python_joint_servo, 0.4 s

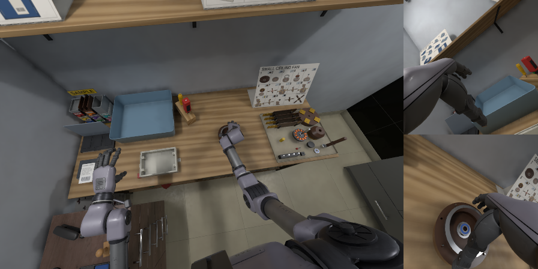R joints 11 1 65 -23 -45 41, 536 -323 43, 1 1 -100, 87 -49 0, 96, tips 15 -26 117, 28 120 115, 5 120 117, -17 119 114, -42 113 95. L joints -25 17 131 12 -23 4, 448 280 328, 70 -12 -71, -70 12 -71, 96, tips 15 12 123, 26 -105 124, 5 -106 125, -16 -106 122, -40 -102 103. Torso joints 625. Base. Head -18 66. Camera 217 -18 915, 39 -13 -91, -31 -95 0
right.servo_j([0.197, 0.014, 1.135, -0.394, -0.785, 0.723])
right.gripper.move(0.096)
right.move_thumb(0.015, -0.026, 0.117)
right.move_index(0.028, 0.120, 0.115)
right.move_middle(0.005, 0.120, 0.117)
right.move_ring(-0.017, 0.119, 0.114)
right.move_little(-0.042, 0.113, 0.095)
left.servo_j([-0.432, 0.295, 2.294, 0.211, -0.404, 0.066])
left.gripper.move(0.096)
left.move_thumb(0.015, 0.012, 0.123)
left.move_index(0.026, -0.105, 0.124)
left.move_middle(0.005, -0.106, 0.125)
left.move_ring(-0.016, -0.106, 0.122)
left.move_little(-0.040, -0.102, 0.103)
torso.move(0.625)
base.move(0.000, 0.000, 0.000)
head.move(-0.314, 1.152)

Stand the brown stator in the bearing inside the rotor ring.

right.servo_j([0.186, 0.013, 1.186, -0.381, -0.822, 0.703])
right.move_index(0.027, 0.119, 0.116)
right.move_middle(0.005, 0.119, 0.117)
right.move_ring(-0.018, 0.119, 0.114)
right.move_little(-0.042, 0.114, 0.094)
head.move(-0.312, 1.152)
